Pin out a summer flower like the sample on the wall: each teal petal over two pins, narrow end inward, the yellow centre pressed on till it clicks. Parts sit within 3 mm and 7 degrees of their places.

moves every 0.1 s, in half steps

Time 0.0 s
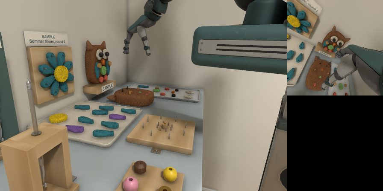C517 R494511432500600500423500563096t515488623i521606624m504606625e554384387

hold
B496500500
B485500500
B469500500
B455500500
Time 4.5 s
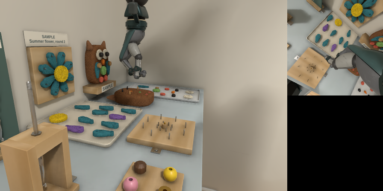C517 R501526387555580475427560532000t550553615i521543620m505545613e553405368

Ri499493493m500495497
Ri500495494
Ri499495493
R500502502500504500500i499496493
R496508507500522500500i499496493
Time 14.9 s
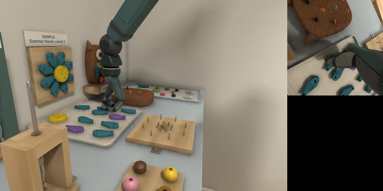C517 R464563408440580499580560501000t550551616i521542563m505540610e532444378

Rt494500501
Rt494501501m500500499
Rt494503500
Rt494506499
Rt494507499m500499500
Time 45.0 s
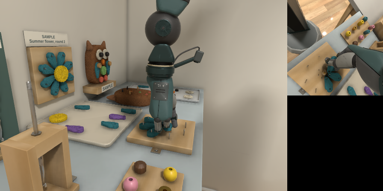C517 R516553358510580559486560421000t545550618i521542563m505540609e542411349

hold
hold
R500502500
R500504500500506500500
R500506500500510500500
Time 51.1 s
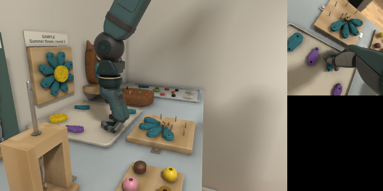C517 R473563374450580533567560456000t553552615i521542563m505540610e530433357

Rt494501501
Rt494499502
Rt495499502
Rt494500501
Rt494501501m500501499
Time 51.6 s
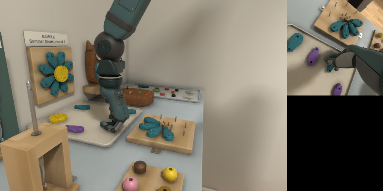C517 R474563374450580533567560456000t548550617i521542563m505540610e530433357

Rt495502500
Rt495505499
Rt496507498
Rm500499501
Rm500498500
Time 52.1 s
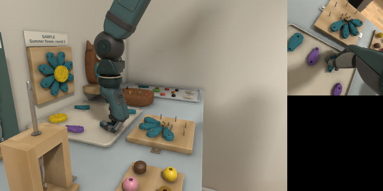C517 R473563374450580533567560456000t546551617i521542563m505540610e530432357

hold
Rt497505499m500498500
R502502500
R502494500
R500484500m500501499
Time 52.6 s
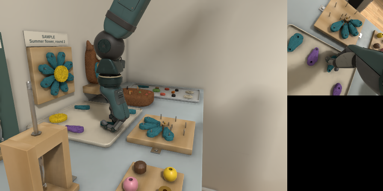C517 R474562374450580533567560456000t546553617i521542563m505539610e530432357

R500470500m500502500
R504460499m500502500
R525456492500506500500m500502500
R550460484500512500500m500500499
R583474476500520500500m500498499
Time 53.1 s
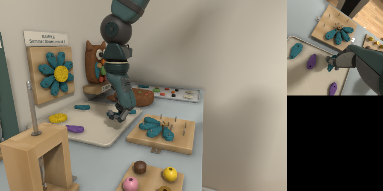C517 R480553372451580536564560453000t546554616i521542563m505542610e535423356

R608490468500526500500
R621500465500528500500
R621500465500528500500
R621500465500528498500
R617502466500528498500
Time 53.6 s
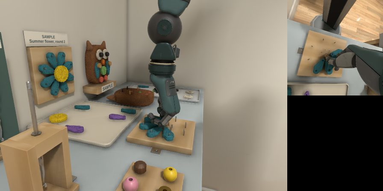C517 R511552364461580546550561438000t546554616i521542563m505540610e543411352

R598506472500522498500
R572508481500516498500
R538506489
hold
hold
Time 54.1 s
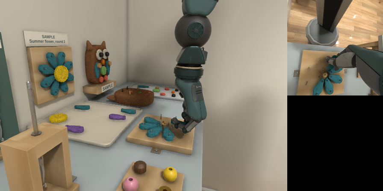C517 R524554360466580550545560434000t546554616i521542563m505540610e545408350

hold
R499502502500496500500
R497506505500492500500
R497508505500492500500
R499510502
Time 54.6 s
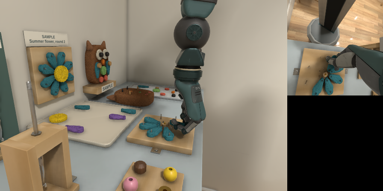C517 R524555361464580548548560436000t546554616i521542563m505540610e544409350

R498510500
R500512500
R500512500
R500510500
hold
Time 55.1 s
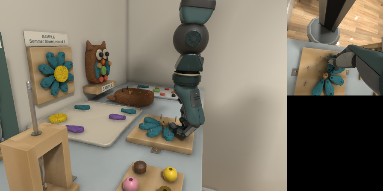C517 R523557361464580548548560436000t546554616i521542563m505540610e542411350

hold
hold
Rt504491503m500499500
Rt502491503
Rt501491503
Rt502494502
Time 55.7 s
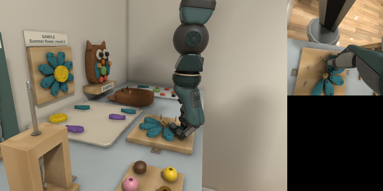C517 R523558361464580548548560436000t548546619i521542563m505539610e542412350

Rt502495501
Rt502498500m500501500
Rt502499499
hold
Rt502500499m500501501
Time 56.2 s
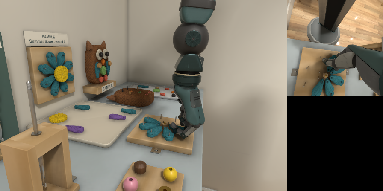C517 R523558361464580548548560436000t551542619i521542563m505540609e542412350

Rt501501499
Rt501501499
Rt501501499
R502500500t510499497m500499500
R504500493t510499498
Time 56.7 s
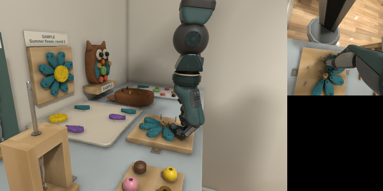C517 R523558361464580548548560436000t555543617i521542563m505540610e542412350

R507498488m501499499
R508494484t505499499m501499499
R506488484t499504498m500500499
R506478484t496507498
R503470487500504500500t495509497m499501500
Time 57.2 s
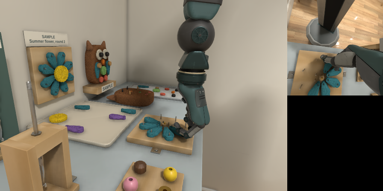C517 R525555357464580548548560436000t561545615i521542563m505539609e544409347

R484474500501520504500t496507498
R460486512500542508500
R430494525497568515500t498503499
R411498532496588519500
R402498538493598522500
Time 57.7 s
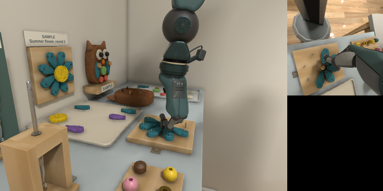C517 R516551360477578558518562424000t557553612i521542563m505540609e545408349

R404498539491600523500
R406496539487600524500
R409496540485600524500
R411498540481598525500
R413498539480598527500
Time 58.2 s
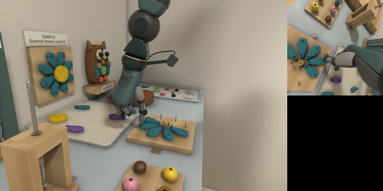C517 R493551370514584553440550437000t556553612i521542563m505540609e540414356

R417500538476596528500
R418500536474594529500
R420502536472590529500
R422502533470586530500
R437504527474570527500
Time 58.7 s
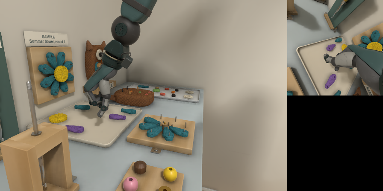C517 R470551378521597510402520505000t556553612i521542563m505540609e537422362

R455506519480552521500
R478504509489528513500
R491500504
hold
hold
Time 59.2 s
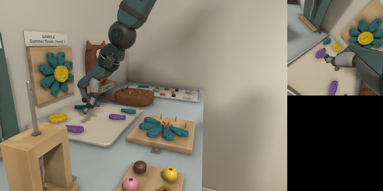C517 R463552380512599497405512527000t556553612i521542563m505540609e535425364

Rt506489502m500516513
Rt511472502m500524515
Rt510472501m499525513
Rt507477499m499528509
Rt503488499m500530506
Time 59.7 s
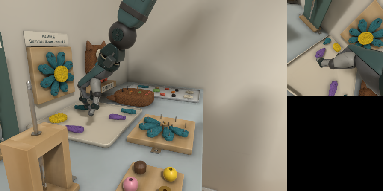C517 R464552380512599497404512527015t567526614i521542563m504569627e535425364

Rm500530502
Rm500531498
Rm500531494
Rm500530490
Rm500529486
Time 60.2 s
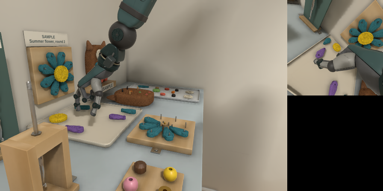C517 R464552380512599497404512527046t568520613i521542563m504620624e535425364

Rm500523487
Rm500515491
R498502499
R484508494500498500500
R469516489500496500500
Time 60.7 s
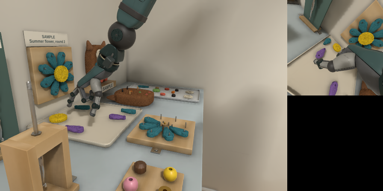C517 R463552380511599497404512527058t568520613i521542563m504643611e535426364

R462522486500496500500
R462524486500496500500
R475520491
R491514496
R498512500
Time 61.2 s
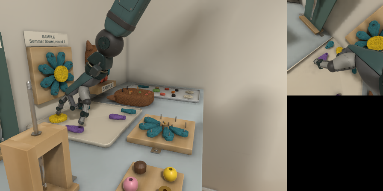C517 R455558377512599497404512524058t568520613i521542563m504644611e531433363

R500514500
R500512500
R504508499
R514504499
R529502499
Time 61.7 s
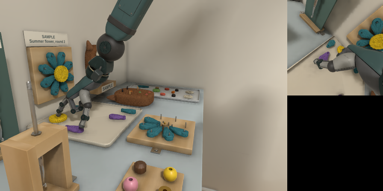C517 R456560377511599497404512524059t568520613i521542563m504646609e530434363

R543502500500502500500m500497503
R557502499m500496504
R563502497500504498500m500494505
R565502497m500493506
R566502499500504498500m500493505
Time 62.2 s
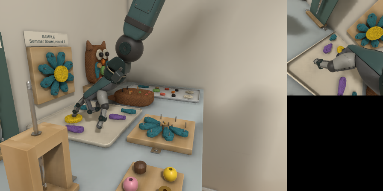C517 R468560377511599497404511526059t568520613i521542563m504644611e534428364

R566504499500504498500
R566504499499504496500m499494503
R563504497499504496500m499497501
R553504498m498499501
R541504499499502496500m499501500
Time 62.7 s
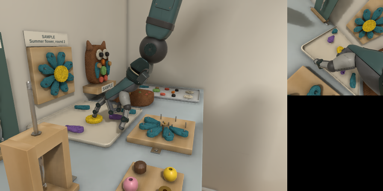C517 R485560377510599497405510528058t568520613i521542563m504643611e537422365

R523498501499502496500m499502500
R509490502m500500501
R500482502m501498502
R500476500
R500482500m501499500
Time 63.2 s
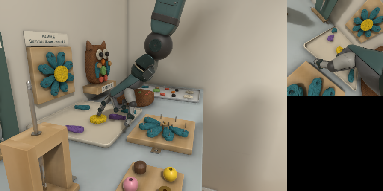C517 R488557377511599497405512529058t568520613i521542563m504643611e539419365

hold
Rm500501499
hold
R502498501498502500500
R516498508492516502500
